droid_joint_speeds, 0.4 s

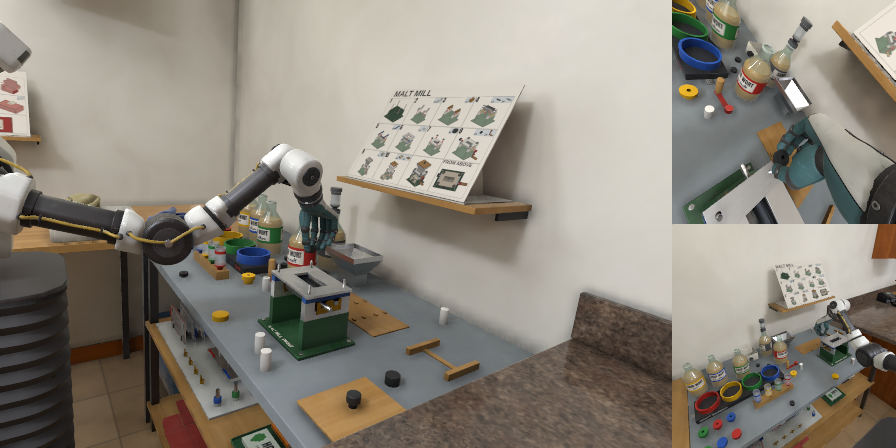R joints 72 11 63 28 -99 -28, 684 -269 188, -1 1 -100, 86 52 0, 20, tips 15 29 124, 21 64 126, 4 64 125, -12 58 122, -27 60 109. Torso joints 279. Base. Camera 141 -1122 471, 57 79 -22, 82 -57 8

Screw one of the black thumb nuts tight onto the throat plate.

[-0.08, 0.04, 0.07, 0.03, 0.00, 0.00, 0.95, 0.000, 0.000, 0.000, 0.000, 0.000, 0.000, 0.000, 0.000, 0.000, 0.000, 0.000, 0.000, 0.000, 0.000, 0.000, 0.000, 0.000, 0.000, 0.000]
